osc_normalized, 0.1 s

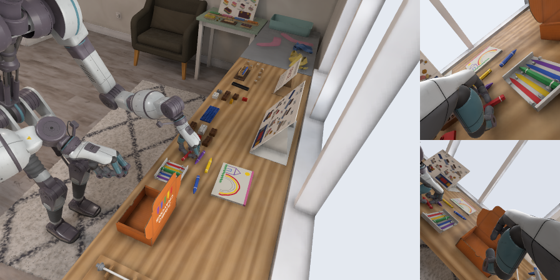R 572 -176 166, 31 2 -95, 93 22 31, 13, tips 24 35 133, 26 82 135, 9 54 93. L 694 202 0, 0 1 -100, -99 15 0, 0, tips 24 -42 133, 27 -71 135, 9 -54 86. Base. Camera 1025 -661 916, -20 73 -66, 93 36 12

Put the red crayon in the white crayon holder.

[0.000, 0.000, 0.000, 0.000, 0.000, 0.000, 0.78, 0.000, 0.000, 0.000, 0.000, 0.000, 0.000, 0.000, 0.000, 0.000, 0.000, 0.000, 0.017, 0.000, 0.000, 0.000, 0.99, 0.000, 0.000, 0.000, 0.000, 0.000, 0.000, 0.000, -0.001, -0.007, 0.000, 0.000, 0.000]
